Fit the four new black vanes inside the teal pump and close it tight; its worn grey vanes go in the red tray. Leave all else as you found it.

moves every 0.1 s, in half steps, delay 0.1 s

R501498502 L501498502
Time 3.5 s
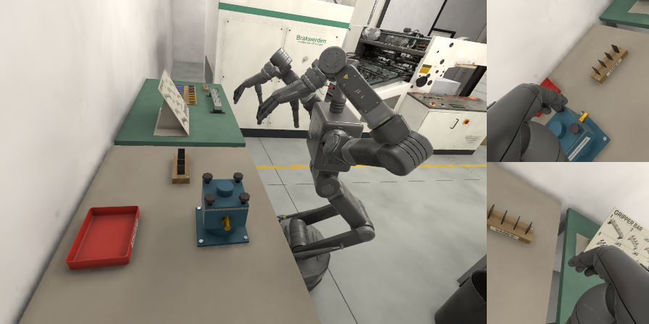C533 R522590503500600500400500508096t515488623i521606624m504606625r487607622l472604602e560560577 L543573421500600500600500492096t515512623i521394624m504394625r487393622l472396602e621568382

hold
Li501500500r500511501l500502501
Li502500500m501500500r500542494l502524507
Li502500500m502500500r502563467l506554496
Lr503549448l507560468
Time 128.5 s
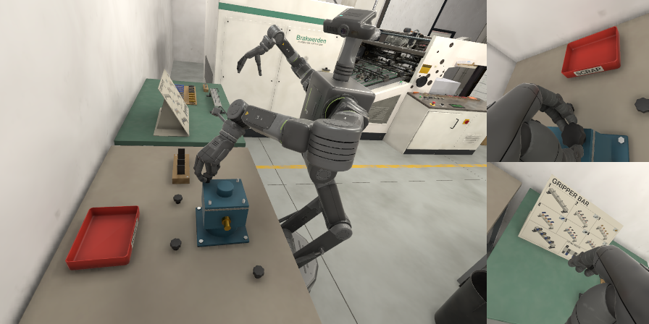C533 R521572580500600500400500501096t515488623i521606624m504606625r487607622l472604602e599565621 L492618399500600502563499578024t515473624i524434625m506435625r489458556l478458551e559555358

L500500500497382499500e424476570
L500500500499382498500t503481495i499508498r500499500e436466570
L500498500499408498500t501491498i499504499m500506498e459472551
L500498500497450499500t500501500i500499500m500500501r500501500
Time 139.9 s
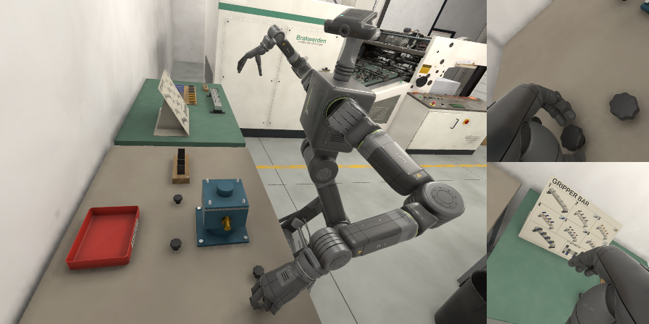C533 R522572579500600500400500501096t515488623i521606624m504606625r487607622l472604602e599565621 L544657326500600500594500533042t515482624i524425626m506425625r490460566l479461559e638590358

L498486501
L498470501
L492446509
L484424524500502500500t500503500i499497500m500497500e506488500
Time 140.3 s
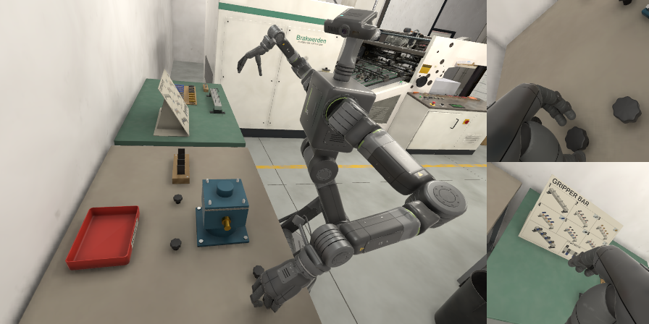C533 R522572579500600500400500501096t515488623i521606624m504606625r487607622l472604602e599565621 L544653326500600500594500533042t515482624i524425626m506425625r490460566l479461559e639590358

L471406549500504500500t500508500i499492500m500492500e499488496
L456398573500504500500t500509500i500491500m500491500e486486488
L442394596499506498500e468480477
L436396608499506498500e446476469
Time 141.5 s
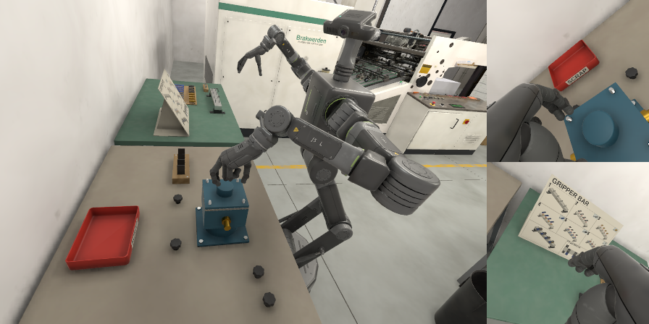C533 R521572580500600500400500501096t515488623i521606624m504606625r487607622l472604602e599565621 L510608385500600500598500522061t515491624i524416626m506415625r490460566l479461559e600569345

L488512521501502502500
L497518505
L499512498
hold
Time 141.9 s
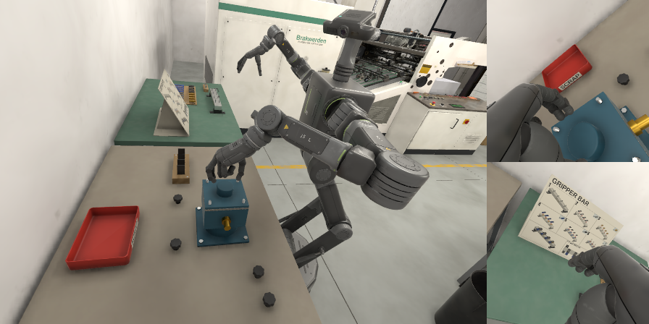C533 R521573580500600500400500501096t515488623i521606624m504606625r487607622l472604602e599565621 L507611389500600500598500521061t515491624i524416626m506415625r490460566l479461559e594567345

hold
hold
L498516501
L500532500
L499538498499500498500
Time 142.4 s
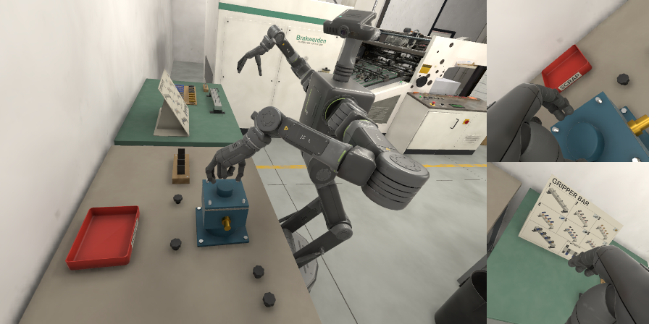C533 R521573580500600500400500501096t515488623i521606624m504606625r487607622l472604602e599565621 L507612389500600500598500521061t515491624i524416626m506415625r490460566l479461559e594567345

L497534499
L498526501
L498518501t500495500i500502500m500503500
L500508500t500493500i500504500m500505500
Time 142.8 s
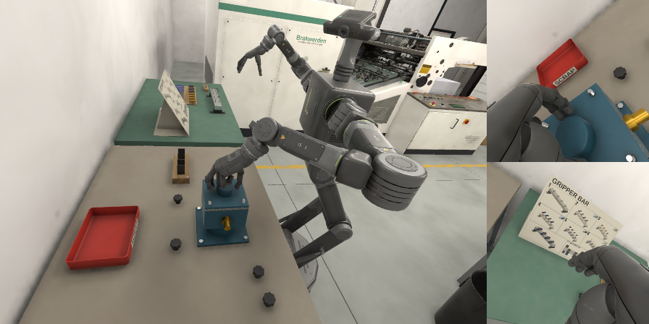C533 R521573580500600500400500501096t515488623i521606624m504606625r487607622l472604602e599565621 L507620389500600500598500521061t515491624i524416626m506415625r490460566l479461559e593568345

L500502500i500504500m500505500
Lt500501500i500505500m500505500
Lt500501500i500505500m500505500
Li500505500m500502500
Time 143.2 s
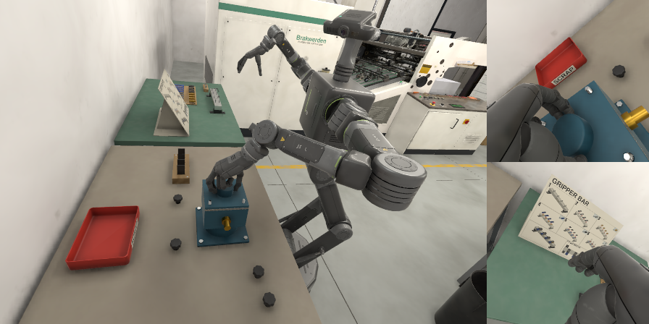C533 R522572580500600500400500501096t515488623i521606624m504606625r487607622l472604602e599565621 L508621389500600500598500521051t515486624i524420626m506421626r490460566l479461559e594568345

L498500501t500499500i500501500
Lt501491499i499504499m500504498r500500499l500500499
Lt501483498i499507499m500508498r500500497l500500497
L500496500t501479497i499510499m500510498
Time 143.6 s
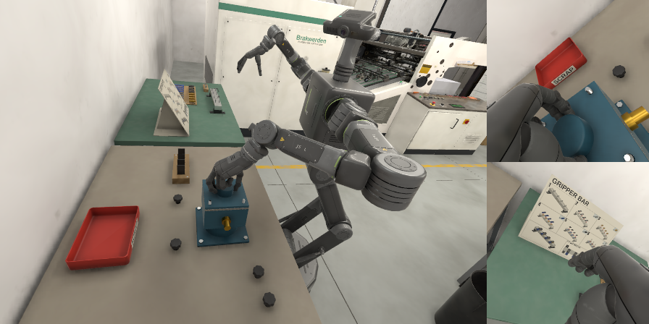C533 R521573580500600500400500501096t515488623i521606624m504606625r487607622l472604602e599565621 L507621389500600500598500521049t515486624i524423625m506423625r490460565l479461559e593568345

L498492501i499510498r500500497l501499497
L498482501t501480497i499512498m500512497r500500497
L498472501l501499498
L500468500t502479496r500500497l500500498
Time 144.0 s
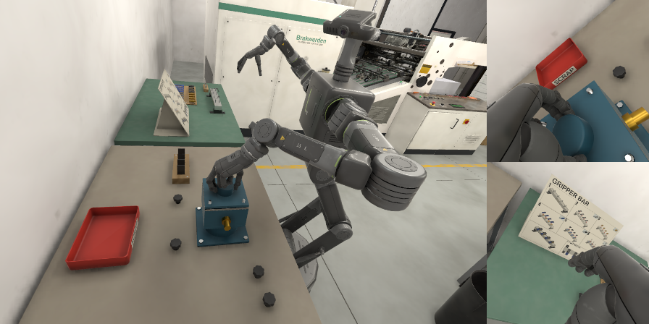C533 R521573579500600500400500501096t515488623i521606624m504606625r487607622l472604602e599565621 L507619389501600500598500521047t515485624i524424625m506424625r490460561l479460555e593568345

L500466500
L498472501m499510497r500499497l500500498
L498480501
L498488501
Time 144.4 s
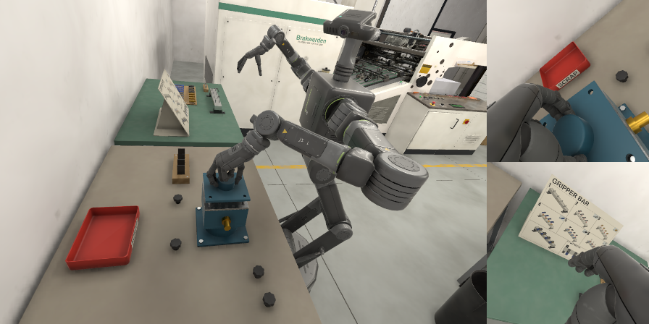C533 R521572579500600500400500501096t515488623i521606624m504606625r487607622l472604602e599565621 L507614389500600500598500521047t515485624i524424625m506424625r490460558l479460553e594567345

Lt501479496r499499499l500499499
hold
hold
L498486515r500499499l500499499
L496478535
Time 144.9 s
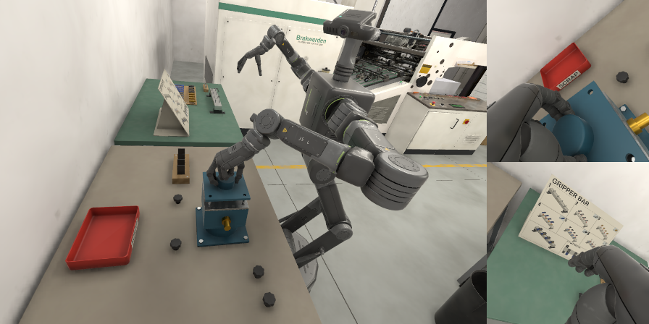C533 R521572579500600500400500501096t515488623i521606624m504606625r487607622l472604602e599565621 L507613389501600500598500521047t515485624i524424625m506424625r490458557l478459552e593567345

L491480566
L490488593
L487492617
L484496629e371460549
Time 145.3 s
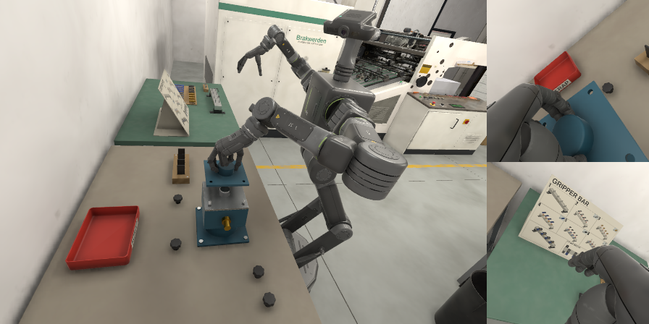C533 R522572579500600500400500501096t515488623i521606624m504606625r487607622l472604602e599565621 L506610402500600500598500521047t515485624i524424625m506424625r490458556l478458551e582563347

L485496633e366456567
L487498632e370464581
L488508629e377476595
L486520630e384488610
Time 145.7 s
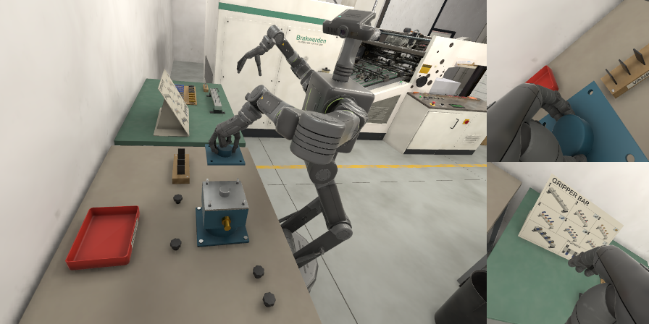C533 R521573580500600500400500501096t515488623i521606624m504606625r487607622l472604602e599565621 L502611434501600499598500521047t515485624i524424625m506424625r490458556l478458551e554555361

L486542630e393506620
L488566629e404532629
L487586632502500499500e417546637
L487598626e436558636
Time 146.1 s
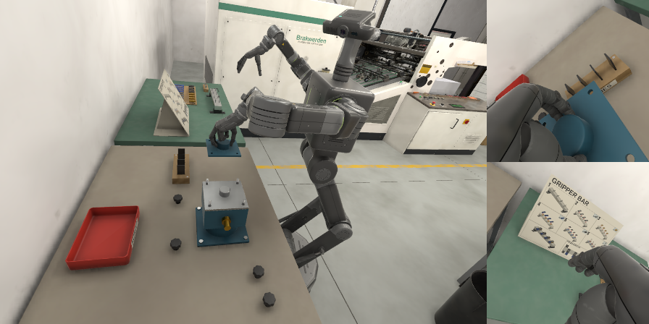C533 R521573580500600500400500501096t515488623i521606624m504606625r487607622l472604602e599565621 L499622462501600499598499521047t515485624i524424625m506424625r490458556l478458551e530557386

L489602612e456568627
L493598592e475572606
L496590562e489564573
L499580532e498554547
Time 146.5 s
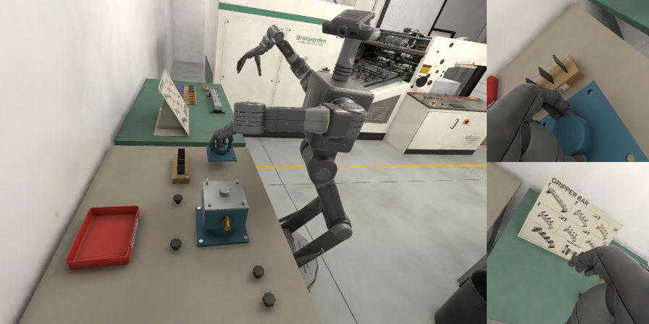C533 R521573580500600500400500501096t515488623i521606624m504606625r487607622l472604602e598565621 L497645486502600500598499521047t515485624i524424625m506424625r490458556l478458551e520571413

L499558509e501536525
L499534498
L501514496
L503508497500500500500t500484498i499508499m501508498r500499500
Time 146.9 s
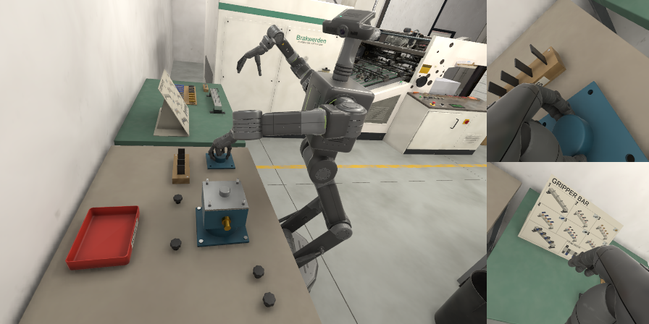C533 R521573580500600500400500501096t515488623i521606624m504606625r487607622l472604602e598565621 L497657489501600500598499521047t515485624i524424625m506424625r490458556l478458551e520580419

L501502497t500495500i500503500m500503500
Lt500501500i500499500m500499500r500501500
Lt500501500i500499500m499499500r500501500
Lt500501500i500498500m500498500
Lt500502500i500498500m500498500
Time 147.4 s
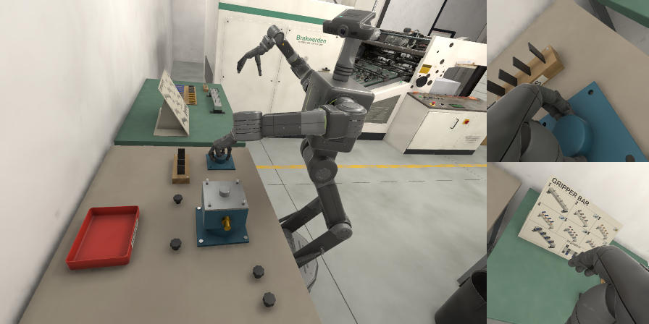C533 R521573580500600500400500501096t515488623i521606624m504606625r487607622l472604602e598565621 L497657489501600500598499521051t514488625i524422626m505422626r490458556l478458551e520581420

Lt500505500i500494500m500494500r500500501l500501501
Lt501505500i500493500m500493500r500502503
Lt501503500r500501506l501502505
Lr500501504l501501503
Lm501499500r500500503l501501506
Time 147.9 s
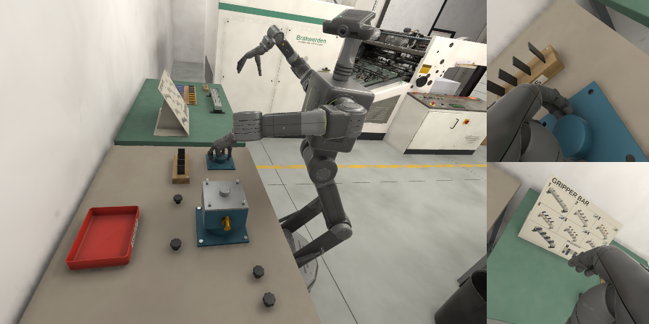C533 R521573580500600500400500501096t515488623i521606624m504606625r487607622l472604602e598565621 L497658488501600500598499521063t515492625i524415626m506415626r490460559l478459553e520581420

Lr500500502
Lt500499500r500500502l500501504
Lr500500502
Lr500500502
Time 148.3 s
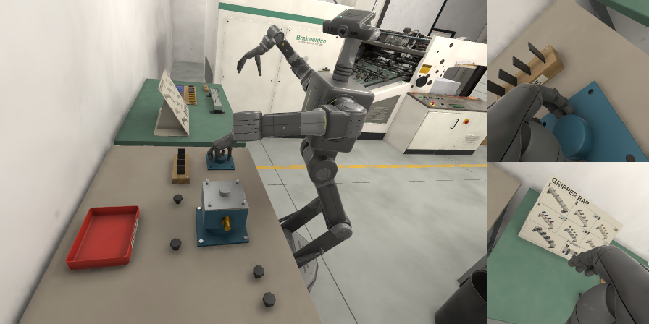C533 R521573580500600500400500501096t515488623i521606624m504606625r487607622l472604602e598565621 L497658488501600500598499521063t515492625i524415626m507414626r490460564l478461559e520581419

Lr500500502
hold
L501498497
L503498497
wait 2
L501498497
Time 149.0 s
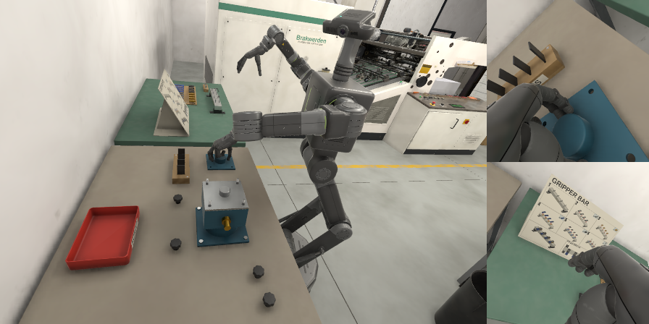C533 R521573580500600500400500501096t515488623i521606624m504606625r487607622l472604602e598565621 L497658488501600500598499521063t515492625i524415626m507414626r490460566l478461560e520581419

hold
L501492497
L501480497
L503460495
L503434489
L504412467t500495500i500505500m500506500e500442460
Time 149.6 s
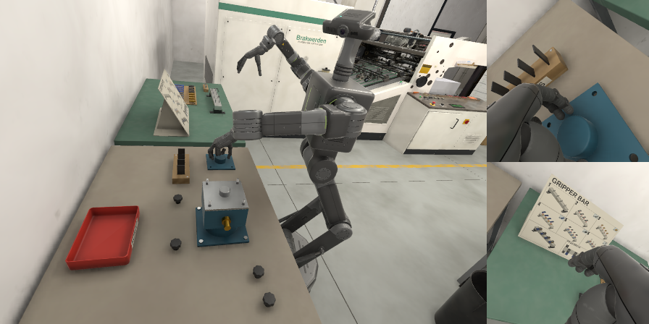C533 R521573580500600500400500501096t515488623i521606624m504606625r487607622l472604602e598565621 L497653488501600500598499521063t515492625i524415626m507414626r490460566l478461560e520578418

L506400437t500490500i500510500m500511500e508430432
L510394407t500496500i499502500m500502500e524426402
L514392384500500500500i500501500m500501500e541432378
L516400369t500497500i500503500m500503500e561440368
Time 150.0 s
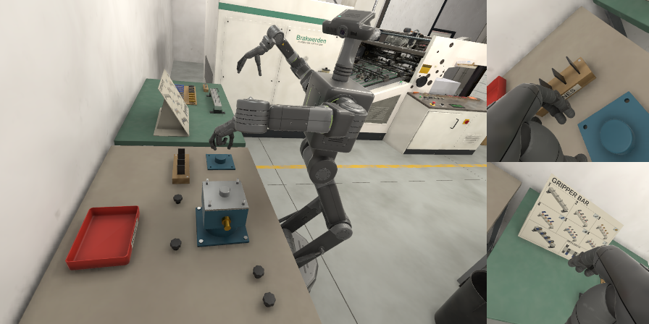C533 R521573580500600500400500501096t515488623i521606624m504606625r487607622l472604602e598565621 L498633476501600500598499521049t515485625i524422626m507422626r490460566l478461560e522565404

L514410366e579448366
L515434367500500500500t500499500i500501500m500501500e594470372
L514456366t500492499i499505499m500505499r500500499l500500499e606494378
L515478367t500498500i500501500m500501500r500500501l501500500e614512391
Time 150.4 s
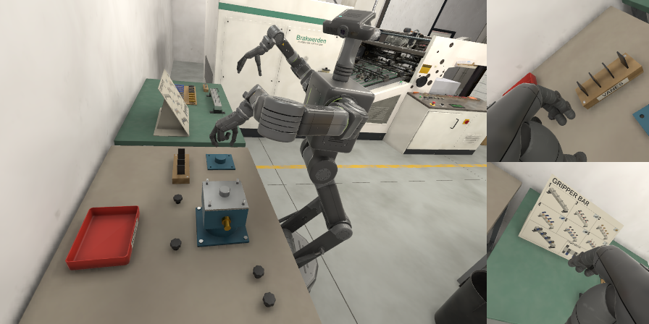C533 R521573580500600500400500501096t515488623i521606624m504606625r487607622l472604602e599565621 L501614448500600500598500521045t515483625i524424626m507424626r490460566l478461560e539554375

L515492367r500500501e623524405
L514500366e632530419
L514500366
L512498372
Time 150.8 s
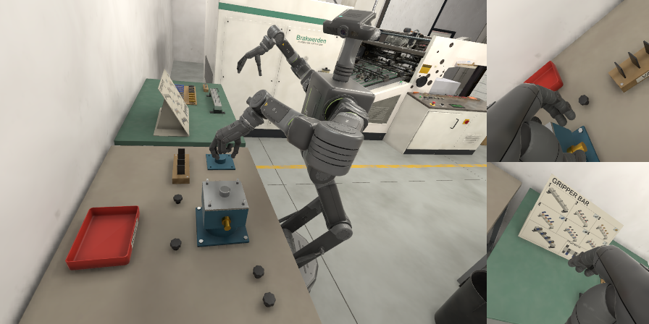C533 R521573580500600500400500501096t515488623i521606624m504606625r487607622l472604602e599565621 L504611419500600500598500521041t515481625i524425626m507425626r490460566l479461560e566559353

L513498381
L510502405
L506502433
L503508461
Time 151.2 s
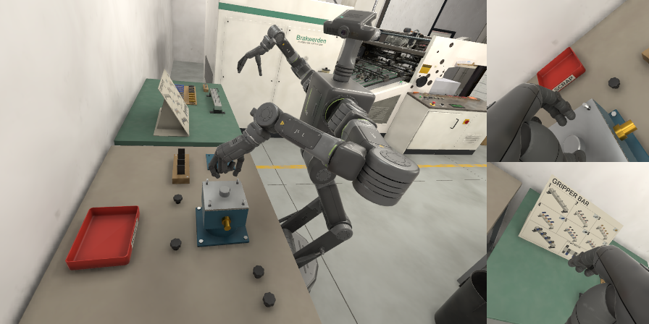C533 R522572579500600500400500501096t515488623i521606624m504606625r487607622l472604602e598565621 L507612394500600501598500521041t515481625i524425626m507425626r490460566l479461560e590566346

L500516485
L497516497
L498508501
hold
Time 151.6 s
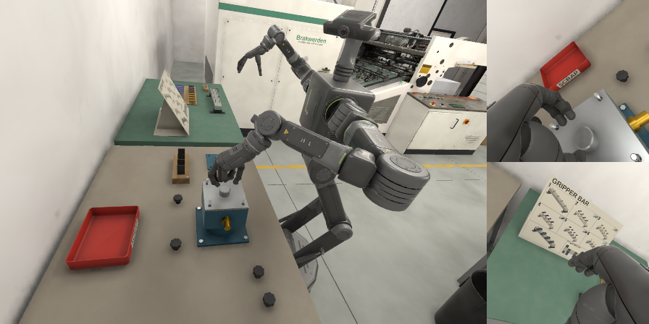C533 R521573580500600500400500501096t515488623i521606624m504606625r487607622l472604602e598565621 L508614389500600500598500521041t515481625i524425626m507425626r490460566l479461560e595568345

hold
hold
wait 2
L494500502
hold
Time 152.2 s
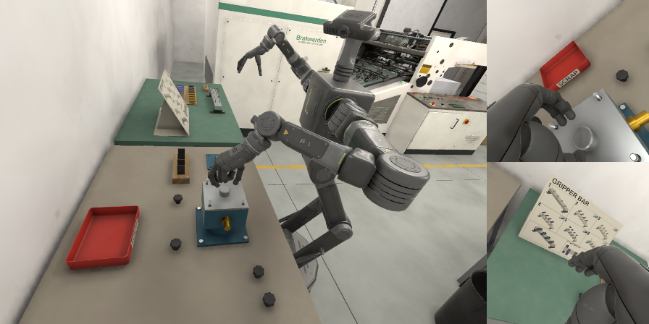C533 R521573580500600500400500501096t515488623i521606624m504606625r487607622l472604602e598565621 L508614389500600500598500521041t515481625i524425626m507425626r490460566l479461560e595568345

hold
hold
L498512501
L498526501
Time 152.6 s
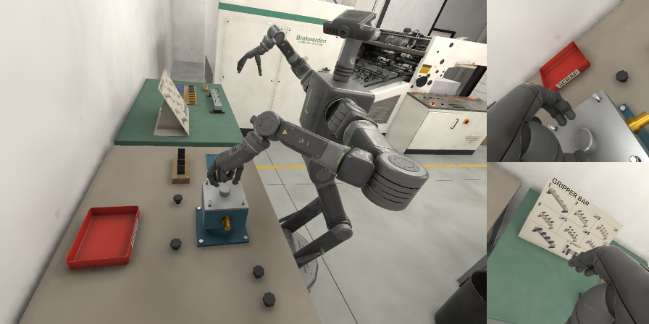C533 R521573580500600500400500501096t515488623i521606624m504606625r487607622l472604602e598565621 L507615389500600500598500521041t515481625i524425626m507425626r490460566l479461560e594568345

L500532500
L500530500
L500522500
L498514501
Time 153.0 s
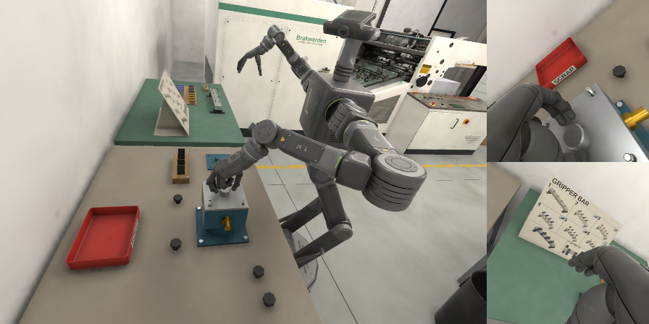C533 R521573580500600500400500501096t515488623i521606624m504606625r487607622l472604602e598565621 L507621389500600500598500521041t515481625i524425626m507425626r490460566l479461560e594568345

hold
hold
hold
L497500499t500495500i500506500m500506500
L497502499
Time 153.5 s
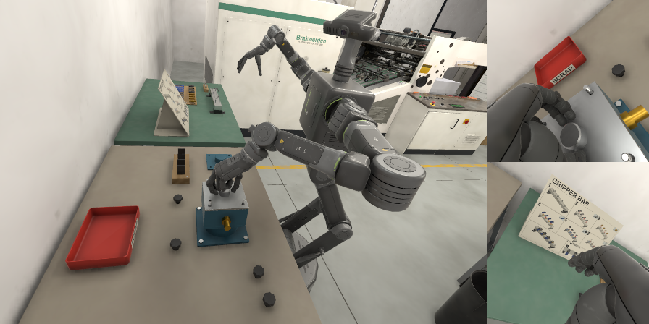C533 R521573580500600500400500501096t515488623i521606624m504606625r487607622l472604602e598565621 L507623389500600500598500521041t515481625i524425626m507425626r490460566l479461560e593568345

L500502500t500495500i500506500m500506500
Lt499500500i500506500m500506500
Lt500501500i500506500m500506500
Lt500496499i500502499m500502499
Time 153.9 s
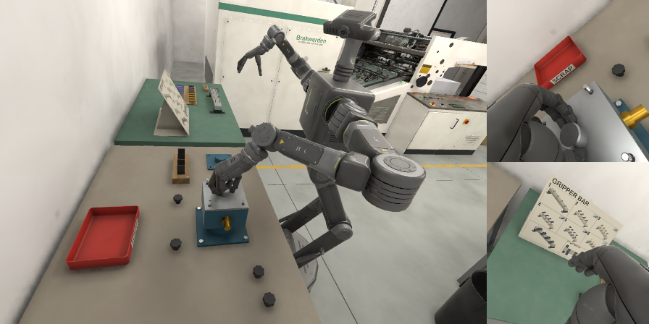C533 R521573580500600500400500501096t515488623i521606624m504606625r487607622l472604602e598565621 L507623389500600500598500521030t515478625i524433626m507432626r490460566l479461560e594568345

Lt501487497i499504498m500503497r500500498l500500498
Lt501480495i499506498m499506497r500500497l500500497
Lt502479495i499508498m499508497r500500497
Li499509498m499509497r500500497l501500497
Lt501482495r500500497
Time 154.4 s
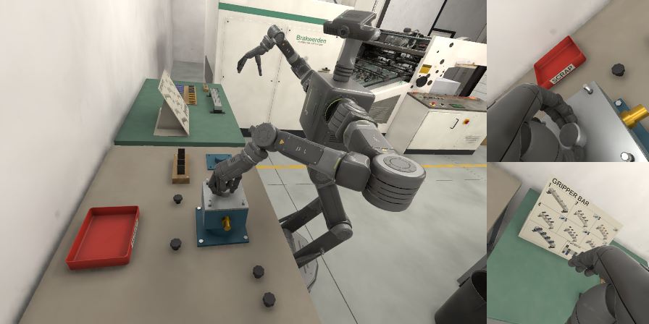C533 R522573580500600500400500501096t515488623i521606624m504606625r487607622l472604602e598565621 L507623389500600500598500521027t515475624i524433625m506433625r490460563l479461557e594568345

Lr500500497l501499498
Lr500500497l500500498
hold
L498496501r500499497l500500498
L498494501
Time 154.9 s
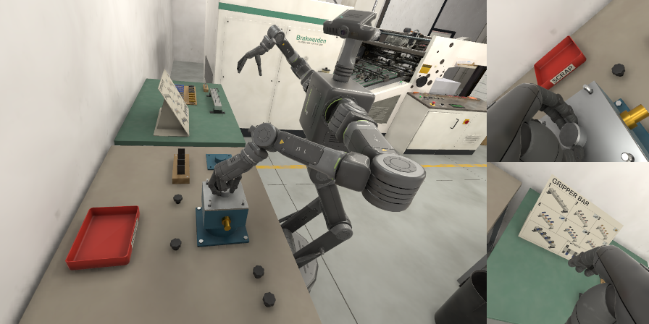C533 R521573580500600500400500501096t515488623i521606624m504606625r487607622l472604602e598565621 L507623389500600500598500521027t515475624i524433625m506433625r491460559l479461554e594568345

L498484501
L498474501i498510497r499499499l500499499
L500466500
L500460500
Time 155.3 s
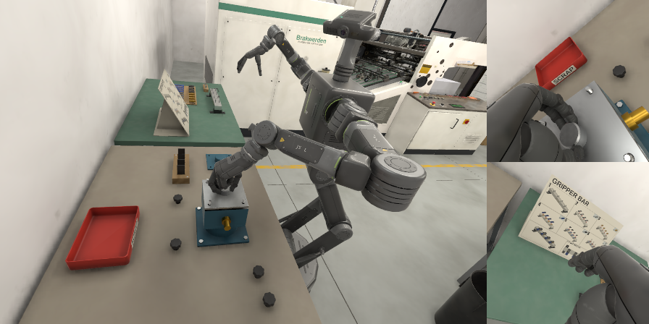C533 R521573579500600500400500501096t515488623i521606624m504606625r487607622l472604602e598565621 L507621389500600500598500521027t515475624i524433625m505433625r490459557l479460552e594568345

L500464500r500499499l500499499
L498474501
L498486501
L498492501
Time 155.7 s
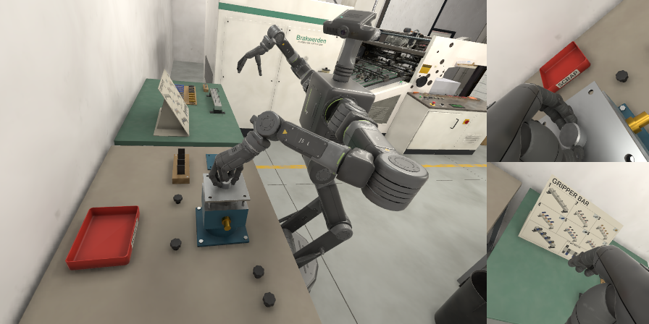C533 R521573580500600500400500501096t515488623i521606624m504606625r487607622l472604602e598565621 L507614389500600500598500522027t515475624i524433625m505433625r490458556l478459551e594568345

hold
hold
L499488517
L497474539
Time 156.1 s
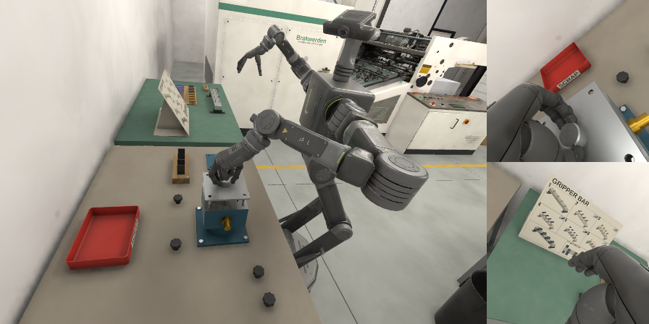C533 R521573579500600500400500501096t515488623i521606624m504606625r487607622l472604602e598565621 L507613389500600500598500521027t515475624i524433625m505433625r490458556l478459551e594568345

L496458573e440474510
L494454602e410458520
L493478626e385452534
L493516637e368460552
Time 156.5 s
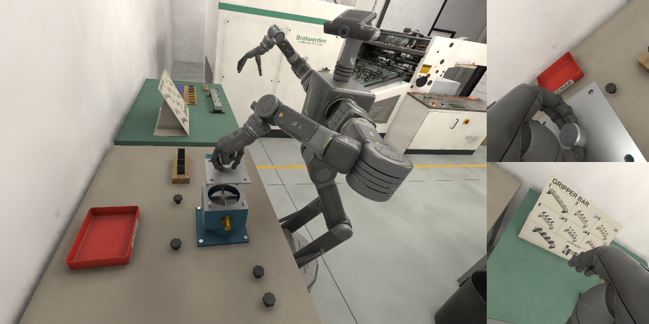C533 R522572579500600500400500501096t515488623i521606624m504606625r487607622l472604602e599565621 L507606404500600500598500521027t515475624i524433625m505433625r490458556l478459551e581562348

L493558638e354482575
L494590634500500500500e354508590
L497606616e374532592
L497608589501500502500e404552582
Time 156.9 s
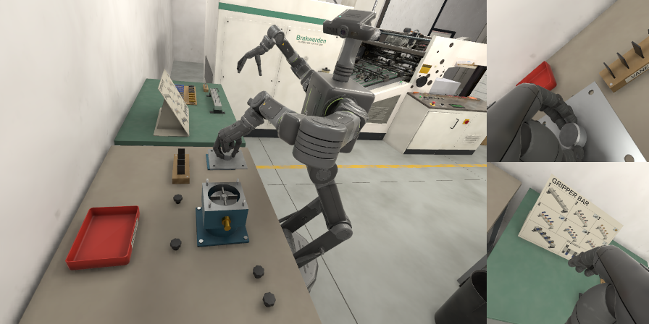C533 R521573580500600500400500501096t515488623i521606624m504606625r487607622l472604602e598565621 L505617433500600499598500521027t515475624i524433625m505433625r490458556l478459551e551558363

L498608553e441556558
L501606523e470560532
L501598504e487558519
L501588497e495554512
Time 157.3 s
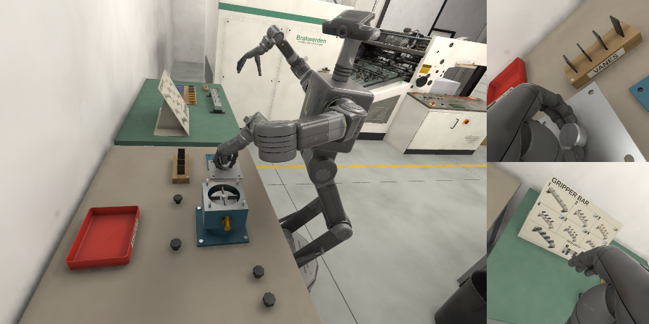C533 R521573580500600500400500501096t515488623i521606624m504606625r487607622l472604602e598565621 L505642447500600499598500521027t515475624i524433625m505433625r490458556l478459551e536570376

L501564496e497534509
L501538497
L501518497
L501508497t501486497i499507498m501507498r500499500
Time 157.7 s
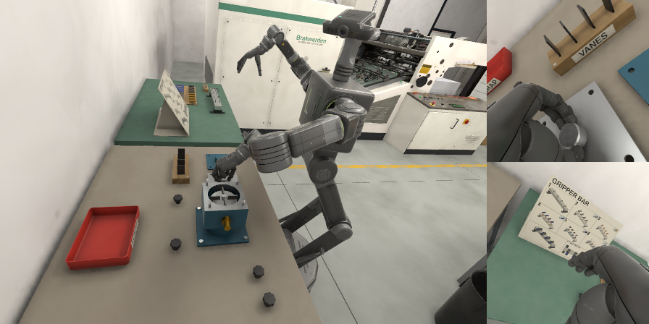C533 R521573580500600500400500501096t515488623i521606624m504606625r487607622l472604602e599565621 L505657447500600499598500521027t515475624i524433625m505433625r490458556l478459551e535578379

L499502498t500495499i500503499m500502499
Lt500501500i500499500m500499500r500501500
L501500497t500501500i500499500r500501500
Lt500502500i500498500m500498500
Lt500502500i500498500m500498500
